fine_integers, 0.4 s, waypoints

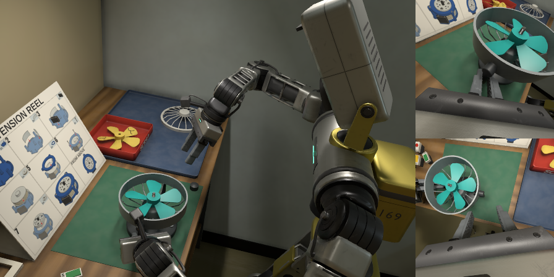R 426 -75 1039, 37 22 -90, 44 -90 -3, 51. L 480 149 916, 42 -71 -57, -86 -51 0, 12. Base. Camera 259 761 1670, 12 -82 -56, -97 -22 12
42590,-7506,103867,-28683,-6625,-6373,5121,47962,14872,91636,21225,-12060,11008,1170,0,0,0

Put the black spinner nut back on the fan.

40569,-13391,97437,-30370,-5684,-2274,5121,47940,14844,91407,21232,-12115,11037,0,-37,2,2
